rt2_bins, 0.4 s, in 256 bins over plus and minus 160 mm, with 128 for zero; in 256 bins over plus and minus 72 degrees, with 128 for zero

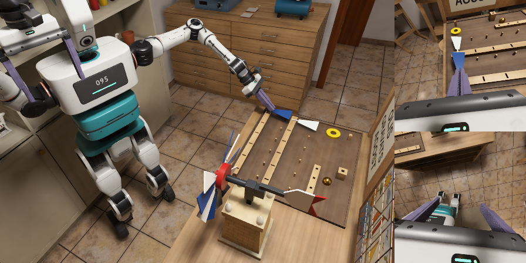R 331 -171 516, 0 0 -100, 0 -100 0, 128. L 499 619 67, 68 23 -70, 32 -95 0, 4. Base. Camera 1048 -259 888, -58 44 -69, 66 75 -8

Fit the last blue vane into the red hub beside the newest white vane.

0 128 128 128 128 128 128 0 134 82 175 135 115 126 254 128 128 128
